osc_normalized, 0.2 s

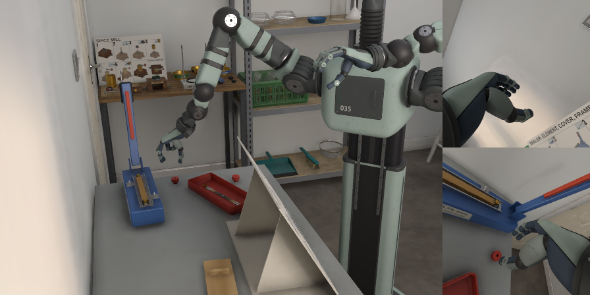R 355 -550 96, 1 0 -100, 24 -97 0, 50, tips 13 8 104, 20 70 105, 5 71 105, -8 34 55. L 434 3 452, 59 -50 -64, -49 40 -77, 49, tips 12 -8 104, 17 -70 105, 4 -70 105, -11 -71 102. Base. Camera 1567 433 755, -78 -50 -37, -53 85 -4

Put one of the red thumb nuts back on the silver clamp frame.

[-0.071, -0.005, -0.219, 0.010, 0.012, -0.224, -0.24, 0.000, 0.000, 0.000, 0.000, 0.000, 0.000, 0.000, 0.000, 0.000, 0.000, 0.000, 0.000, -0.002, 0.001, 0.001, 0.000, 0.000, 0.000, -0.23, 0.000, 0.000, 0.000, 0.000, 0.000, 0.000, 0.000, 0.000, 0.000, 0.000, 0.000, 0.000, 0.000, 0.000, 0.000]
